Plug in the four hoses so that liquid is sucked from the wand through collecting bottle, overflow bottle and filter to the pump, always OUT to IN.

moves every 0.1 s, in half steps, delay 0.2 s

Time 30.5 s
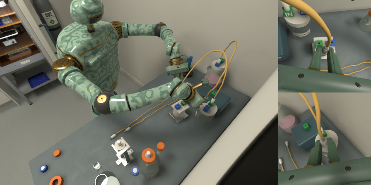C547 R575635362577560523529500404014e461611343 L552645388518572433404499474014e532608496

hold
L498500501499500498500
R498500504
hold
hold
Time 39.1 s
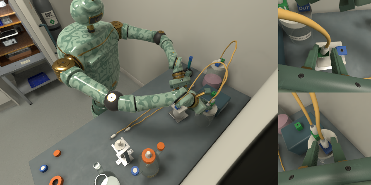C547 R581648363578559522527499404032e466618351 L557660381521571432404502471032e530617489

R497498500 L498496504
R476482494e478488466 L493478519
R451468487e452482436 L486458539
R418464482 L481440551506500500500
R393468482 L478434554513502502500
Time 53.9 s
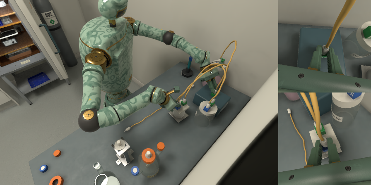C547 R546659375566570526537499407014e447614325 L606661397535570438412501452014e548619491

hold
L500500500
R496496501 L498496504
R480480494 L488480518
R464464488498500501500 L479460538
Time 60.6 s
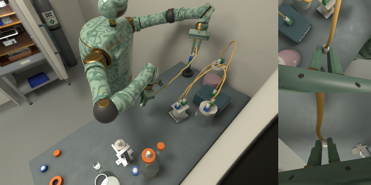C547 R497660380483598488555499416014e465603328 L577618437484590460407500537014e552591519

R584446600526504459500 L538472514500456500500
R586448599525504462500 L542480513500460500500
R586450599524502463500e567512540 L544488512500462500500
R586450602522502464500e571516547 L546494513500464500500
R584452603520504465500 L548502514499466498500
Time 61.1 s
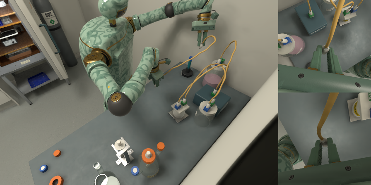C547 R520646405519597511551500414014e478601335 L586609440501590457400499497014e551584522

R584452600519504466500 L549506516499468498500
R583452601518504469500 L550510515499468498500e499496498
R582452600516502473500 L552516514499468498500e501500494
R579452599514502474500 L556520516496468498500e501508502
R570456596511502476500 L561524520490462495500e503516515
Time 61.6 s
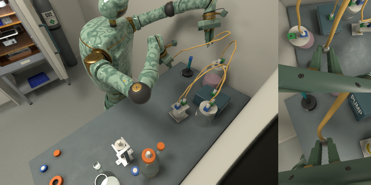C547 R542633431547585526549500413014e497603349 L599610444515590458406500466014e551583522

R562462591510502482500 L565526522482456488500e504520531
R558478582506502487500 L564528518476452482500e501524542
R563500574505502492500 L563532516473452477500
R574528569 L558534508476458478500
R584550567502500496500 L550538500482468480500
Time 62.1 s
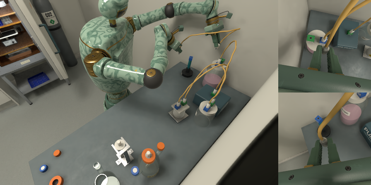C547 R560623455560573532548499412014e510602370 L615617449536583458424500435014e551587526

R586562559 L540538495490480488500
R579564548 L528536491496490493500
R563554538 L518528491
R546544527 L512520492
R525526512 L505508497500500500500
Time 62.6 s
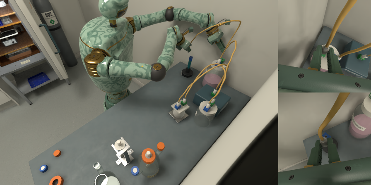C547 R581634472562571534547501412014e516611390 L628626449558571459443500418014e552593528

R509512503499500498500
R500502500
hold
hold
hold
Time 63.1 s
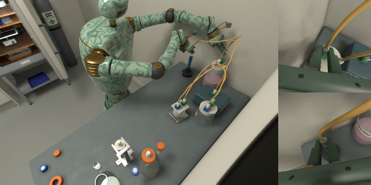C547 R587640475562570534548500412014e516614396 L630629448558571460443500418014e553595526

hold
R499502498
hold
hold
R498498501
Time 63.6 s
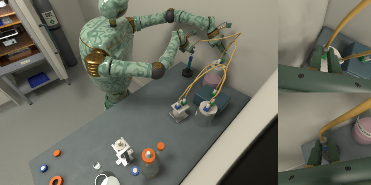C547 R587640475562571534547500412014e516614396 L630629448558571460443500418014e553595526

hold
hold
R502514503 L498516497
R503530505 L497530495
R503530505 L498528497
R501518502 L500516500
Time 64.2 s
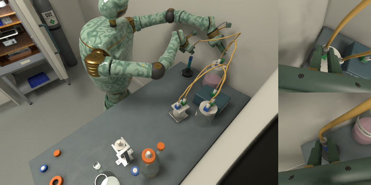C547 R587641475562571534547500412014e516615396 L630630448558571460443500418014e553596526

R497512499 L497512499
R497510499 L497512499
R498510501
hold
hold
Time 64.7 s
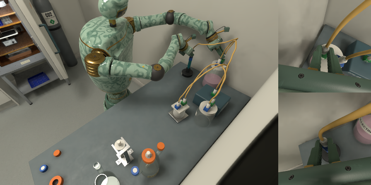C547 R588646476563570533547499412014e516618397 L629635448559570460443500418014e553598526

hold
R498512501498500504500 L500514500
R498518501 L500520500502500503500
R498522501499500506500 L500524500503500505500
R498526501497500507500 L500524500
R500532500 L500530500503500508500
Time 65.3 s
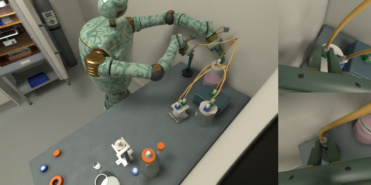C547 R588647476563570533547499412014e516619397 L629635448559570459443500418014e553599526

R500536500497500509500 L500536500
R500540500496498512500 L502540499505500508500
R501546502 L502544499
R501542502496500512500 L502544499
hold
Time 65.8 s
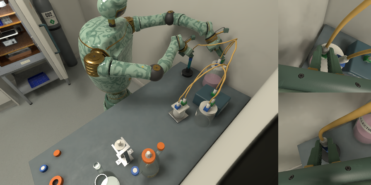C547 R588648476563570533547499412014e516619398 L629636448559570460443500418014e553599526

hold
hold
R498518501496500505500
R498502501498500501500
R498498501498500501500
R500498500498500501518
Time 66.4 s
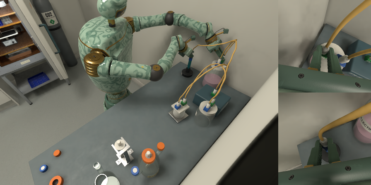C547 R588648476563570533547499412014e516620397 L629637448559570460444501417014e553600526

hold
hold
R504502499
R501500497501500502500
R482490488
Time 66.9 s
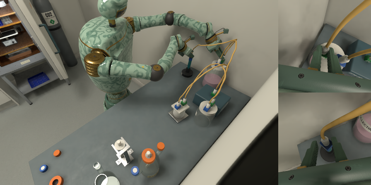C547 R587648476564570532546498411032e516619397 L629637448559570460443500418014e553600526

R461480473
R437474455
R421476442499500503500e487486418
R412482431498500504500
R410490425497500507528
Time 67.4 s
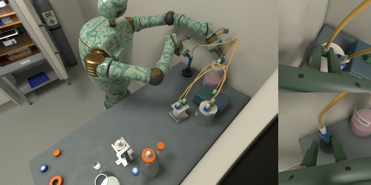C547 R576643470564570532546498411032e515619389 L629637448559570460443500418014e553600526

R411500419497500509500
R414508415497500509500
R415516417495500508500
R420518421495500508500
R433516434497500507500
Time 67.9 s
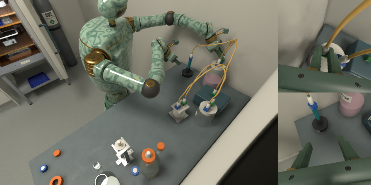C547 R552642449560574530547498411060e507616365 L629637448559570460443500418014e553600526

R448512450
R473510473
R492506488
R503504498499500503500
hold
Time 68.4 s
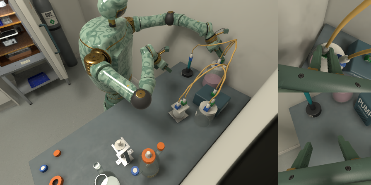C547 R538644437559576529546498411060e497616350 L629637448559570460443500418014e553600526

L502534499
L500518500503500505500
L499504498500500500500e499492503
L499500498
L499498498500500500518
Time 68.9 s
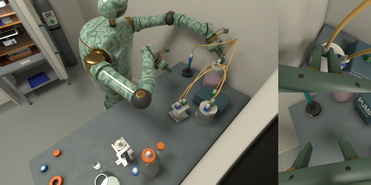C547 R539645436558576529546499411060e496615350 L629637448559570460443500418014e553600526

hold
hold
R498500501
L498496501500502500500
L498478504500518500500
L497454507500532500500
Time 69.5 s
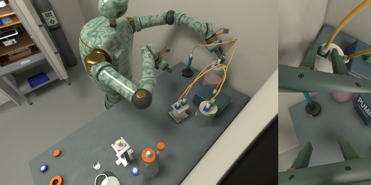C547 R539645436558576529546499411060e497615350 L629637447559570460443500418032e553598526

L490430511500530500500
L482414512499520498500
L466404517500510500500
L449404524500502500500
L430418529500490500500e476444554
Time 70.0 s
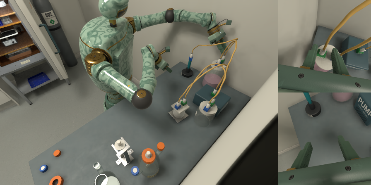C547 R539645437558576529547499411060e497615350 L627624449550570449428500430032e552595530

L416434533500478500512
L406454535501468502500
L405468533501460502500
L417482526501464502500
L437490517499476503500
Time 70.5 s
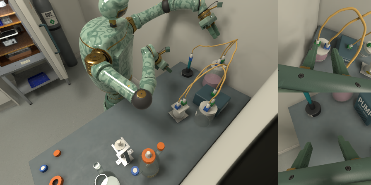C547 R539645437558576529547499412060e497615350 L612605456555570454435501424032e546582543

L463498510499488503500
L486502504501494502500
hold
hold
hold
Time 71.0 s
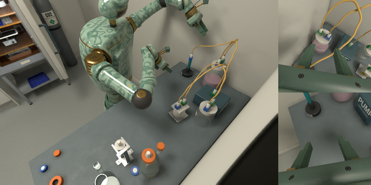C547 R539645437558576529546499411060e497615350 L596601461563570467454500411044e541575547

hold
hold
hold
L499500498
hold
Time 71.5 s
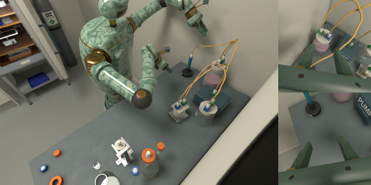C547 R539645437558576529546499411060e497615350 L596601461563570467454500411044e542575547

hold
hold
hold
hold
hold
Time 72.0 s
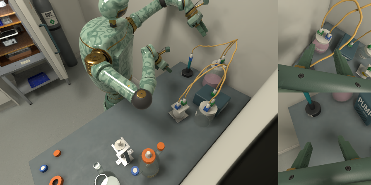C547 R539645437558576529546499411060e497615350 L596601461563570467454500411044e542575547

done
